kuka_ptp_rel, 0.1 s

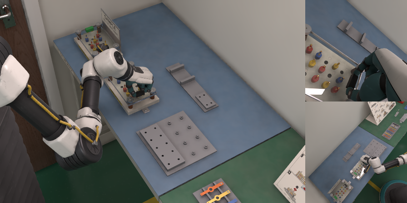R joints -8 31 103 -2 -75 64, 381 -464 63, 0 0 -100, 59 -81 0, 16, tips 16 26 124, 15 68 126, 7 45 63, -10 42 56, -22 41 51. Torso joints 447. Base. Camera -648 -618 1145, 67 7 -74, 10 -99 -1

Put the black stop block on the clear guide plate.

GRIP(19.8)
SET_thumb({thumb_x -0.2, thumb_y -2.6, thumb_z 0.2})
SET_index({index_x 0.5, index_y 2.6, index_z 0.2})
